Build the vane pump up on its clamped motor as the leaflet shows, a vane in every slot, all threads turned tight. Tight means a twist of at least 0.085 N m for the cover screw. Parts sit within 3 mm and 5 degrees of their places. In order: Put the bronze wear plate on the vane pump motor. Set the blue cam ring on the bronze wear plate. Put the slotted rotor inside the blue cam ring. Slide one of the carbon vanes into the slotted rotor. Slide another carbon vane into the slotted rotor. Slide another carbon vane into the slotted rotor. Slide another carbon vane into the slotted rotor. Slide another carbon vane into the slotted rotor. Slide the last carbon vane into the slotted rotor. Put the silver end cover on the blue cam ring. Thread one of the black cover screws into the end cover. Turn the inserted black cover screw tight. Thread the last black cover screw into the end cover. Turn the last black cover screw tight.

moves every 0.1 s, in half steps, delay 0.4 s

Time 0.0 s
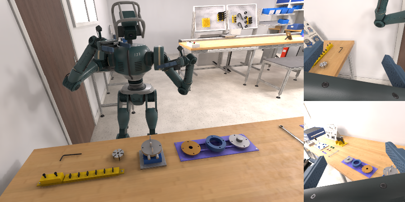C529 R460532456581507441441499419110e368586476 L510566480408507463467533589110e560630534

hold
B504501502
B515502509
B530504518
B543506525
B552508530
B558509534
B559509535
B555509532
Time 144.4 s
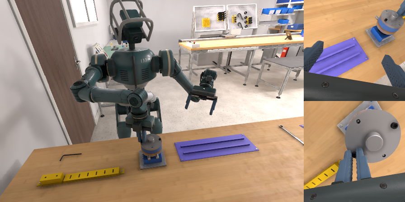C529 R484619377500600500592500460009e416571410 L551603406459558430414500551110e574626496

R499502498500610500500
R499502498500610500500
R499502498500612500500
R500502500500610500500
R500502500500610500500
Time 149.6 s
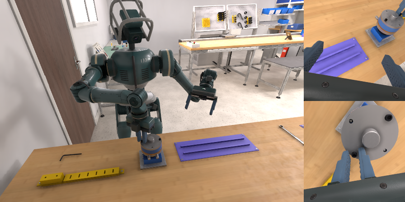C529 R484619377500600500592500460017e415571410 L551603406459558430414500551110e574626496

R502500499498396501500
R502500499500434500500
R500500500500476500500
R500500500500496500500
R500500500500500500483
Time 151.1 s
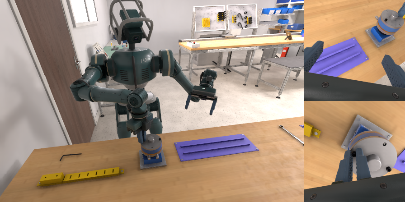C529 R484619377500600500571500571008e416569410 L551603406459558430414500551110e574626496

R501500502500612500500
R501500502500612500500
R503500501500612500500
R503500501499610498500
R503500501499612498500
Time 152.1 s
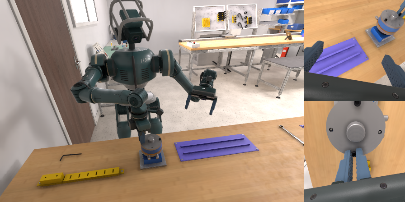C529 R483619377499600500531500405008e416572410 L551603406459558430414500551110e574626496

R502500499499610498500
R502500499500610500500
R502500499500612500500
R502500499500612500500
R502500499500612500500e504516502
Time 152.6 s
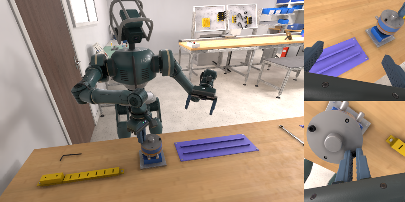C529 R483619377500600500434500425008e416573410 L551603406459558430414500551110e574626496

R502500499500610500500
R502500499500610500500
R502500499500612500500
R502500499500612500500
R500500500498610501500
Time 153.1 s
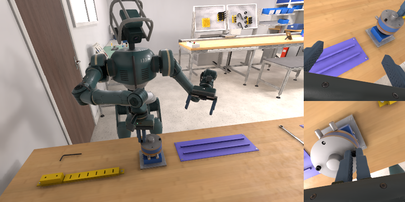C529 R484619377500600501402500518008e417575410 L551603406459558430414500551110e574626496

R500500500498610501500
R500500500500604500500
R500500500500572500500
R500500500500534500510
R500500500500512500509
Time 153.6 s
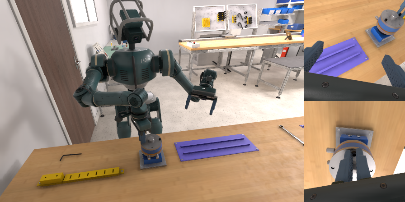C529 R484619377500600500465500594008e417578410 L551603406459558430414500551110e574626496

hold
hold
hold
hold
R500500500500454500500
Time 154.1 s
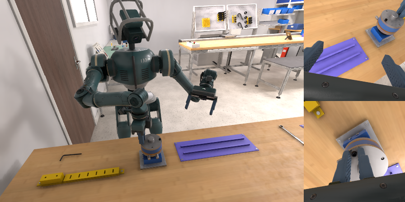C529 R484619377500600500519500598017e418579411 L551603406459558430414500551110e574626496

R500500500500408500500
R500500500500388500500
R500500500500388500500
R500500500502388499500
R500500500500388500500
R499500498500388500500
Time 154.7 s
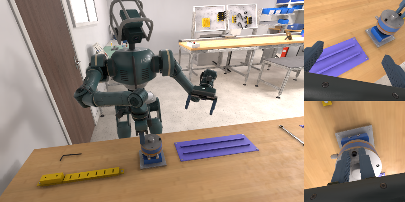C529 R484619377500600500476500597017e417578410 L551603406459558430414500551110e574626496

R500500500500388500500
R500500500500388500500
R500498500500386500500
R500500500500386500500
R500500500500388500500
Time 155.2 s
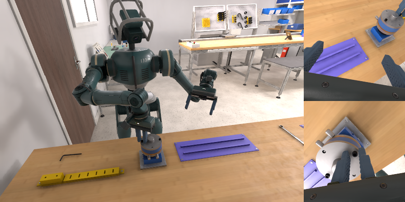C529 R484619377500600500404500529017e417575410 L551603406459558430414500551110e574626496

R500500500500388500500
R498500501500388500500
R498500501500388500500
R500500500500388500500
R502500499500388500500e498500501
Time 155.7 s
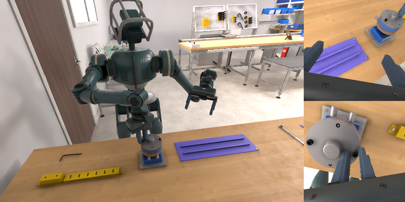C529 R484619377500600500427500431017e416573410 L551603406459558430414500551110e574626496

R502500499500388500500
R500500500502388499500
R500498500500388500500
R499500498500386500500
R500500500500388500500
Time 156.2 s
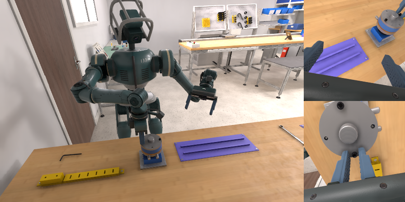C529 R484619377500600500522500403017e416572410 L551603406459558430414500551110e574626496

R500500500500390500500
R500500500500388500500
R500500500500386500500
R500500500500388500500
R500500500500388500500
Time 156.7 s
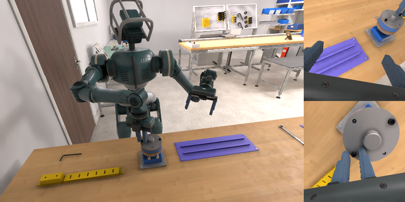C529 R484619377500600500595500470017e416571410 L551603406459558430414500551110e574626496

R500500500500396500500
R500500500500432500500
hold
hold
R500500500500500500483
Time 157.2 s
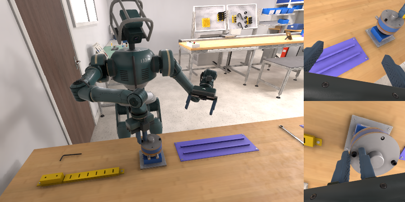C529 R484619377500600500575500567017e416570410 L551603406459558430414500551110e574626496

hold
hold
hold
R500500500500508500500
R500500500500546500500
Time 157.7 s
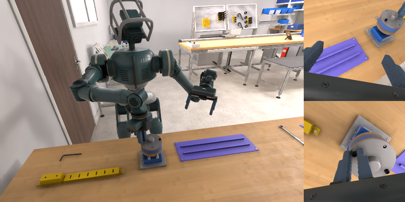C529 R484619377500600500559499580010e416569410 L551603406459558430414500551110e574626496

R500500500500588500500
R500500500500608500500
R500500500500610500500e504512500
R501500502500610500500
R501500502500610500500
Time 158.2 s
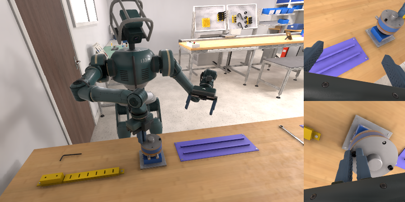C529 R484619377500600500576500564009e416569410 L551603406459558430414500551110e574626496

R501500502500610500500
R501500502500610500500
R501500502500612500500
R501500502500612500500
R501500502500610500500
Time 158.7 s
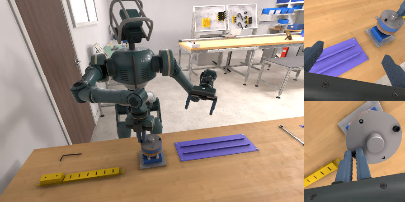C529 R483619377500600500595500468009e416571410 L551603406459558430414500551110e574626496

R503500501502612499500
R503500501500610500500
R503500501500612500500
R502500499499612498500
R502500499499610498500
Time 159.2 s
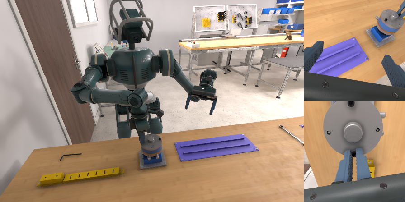C529 R483619377500600500521500402009e416572410 L551603406459558430414500551110e574626496

R502500499499610498500
R502500499500612500500
R502500499500612500500
R502500499500610500500
R502500499500610500500
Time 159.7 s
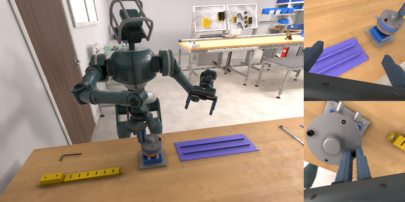C529 R483619377500600500427500431009e416573410 L551603406459558430414501551110e574626496

R500500500500610500500
R500500500500612500500
R500500500500612500500
R500500500498610501500e506514501
R500500500500610500500
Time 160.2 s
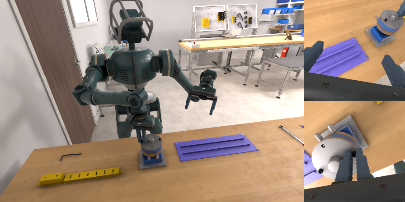C529 R484619377500600501404500527009e417575410 L551603406459558430414501551110e574626496

R500500500500612500500
R500500500500604500500
R500500500500572500500
R500500500500534500510
R500500500500512500508
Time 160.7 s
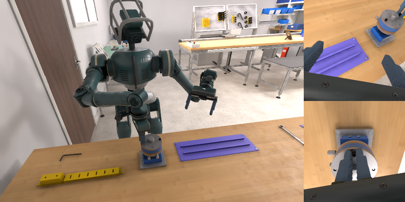C529 R484619377500600500474500597009e417578410 L551603406459558430414500551110e574626496

hold
hold
hold
hold
R500500500500454500500
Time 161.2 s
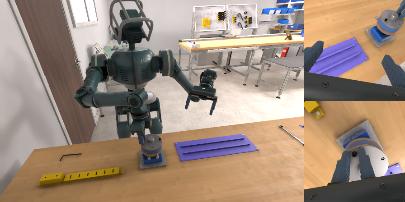C529 R484619377500600500519500598017e417579411 L551603406459558430414501551110e574626496

R500500500500408500500
R500500500500390500500
R500500500500388500500
R500500500500388500500
R499500498500388500500
R500500500500388500500
R500500500500388500500
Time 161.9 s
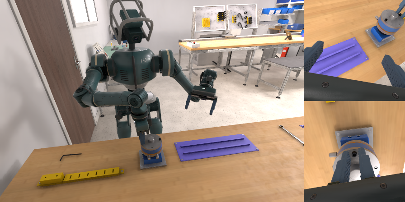C529 R484619377500600500465500594017e417577410 L551603406459558430414500551110e574626496

R500500500500388500500
R500500500500388500500
R500500500500388500500
R500498500500388500500
R500500500500388500500
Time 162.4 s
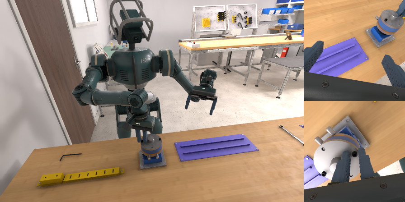C529 R484619377500600500402500518017e417575410 L551603406459558430414500551110e574626496

R500500500500386500500
R500500500500386500500
R500500500500388500500
R500500500500388500500
R500500500502388499500e500502500
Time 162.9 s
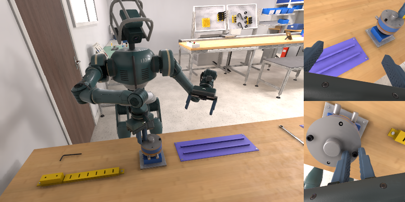C529 R484619377500600500427500432017e416573410 L551603406459558430414500551110e574626496

R500500500502388499500
R500500500500386500500
R500500500500388500500
R500500500500388500500
R500500500500390500500
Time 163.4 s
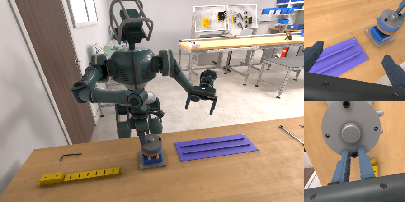C529 R484619377500600500532500405017e416572410 L551603406459558430414500551110e574626496

R500500500500388500500
R500500500500388500500
R500500500500388500500
R500500500500388500500
R500500500500396500500
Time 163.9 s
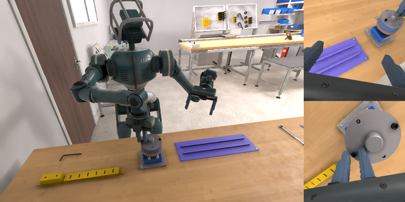C529 R484619377500600500598500480017e416571410 L551603406459558430414500551110e574626496

R500500500500434500500
R500500500500474500500
hold
R500500500500500500483
hold
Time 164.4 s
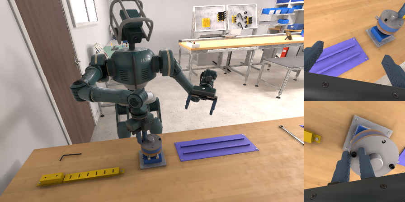C529 R484619377500600500568500573017e416570410 L551603406459558430414500551110e574626496

hold
hold
R500500500500508500500
R500500500500546500500
R500500500500588500500
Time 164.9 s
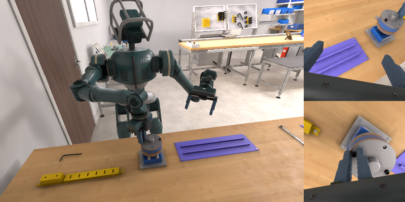C529 R484619377500600500559500581009e416569410 L551603406459558430414500551110e574626496

R500500500500608500500
R500500500500610500500
R501500502500610500500
R501500502500612500500e504512500
R501500502500612500500
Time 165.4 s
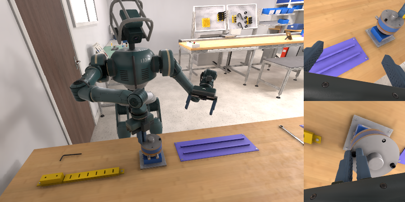C529 R484619377500600500582500557009e416570410 L551603406459558430414500551110e574626496

R501500502500612500500
R501500502500612500500
R501500502500612500500
R501500502500610500500
R501500502500610500500
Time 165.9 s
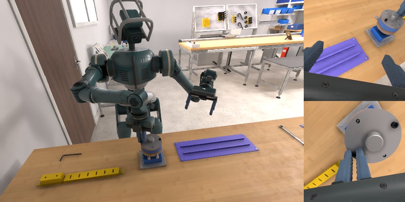C529 R483619377500600500591500459009e416571410 L551603406459558430414500551110e574626496

R501500502500610500500
R501500502500612500500
R500500500500612500500
R500500500500612500500
R500500500500610500500
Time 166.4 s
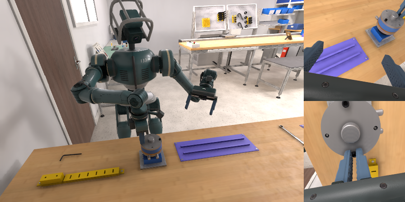C529 R483619377500600500512500401009e416572410 L551603406459558430414500551110e574626496

R500500500500612500500
R500500500500612500500
R500500500500612500500
R500500500500610500500
R500500500498610501500e506514501
